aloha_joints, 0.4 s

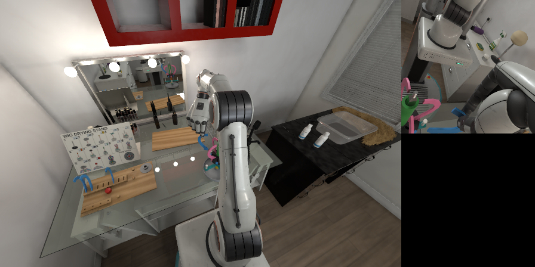R joints 13 31 75 -45 148 143, 527 -69 346, -8 3 -100, -82 57 9, 0, tips 22 56 176, 24 76 178, 9 64 89, -15 61 79, -31 60 72. Torso joints 558. Base. Camera 20 127 873, 68 -25 -69, -34 -94 0
[0.221, 0.547, 1.313, -0.788, 2.583, 2.499, 0.00, 0.022, 0.056, 0.176, 0.024, 0.076, 0.178, 0.009, 0.064, 0.089, -0.015, 0.061, 0.079, -0.031, 0.060, 0.072, 0.558, 0.000, 0.000, 0.000]

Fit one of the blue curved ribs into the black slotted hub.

[0.329, 0.515, 1.418, -0.612, 2.395, 2.667, 0.00, 0.027, 0.084, 0.164, 0.029, 0.047, 0.165, 0.009, 0.064, 0.089, -0.014, 0.060, 0.079, -0.031, 0.060, 0.072, 0.559, 0.000, 0.000, 0.000]
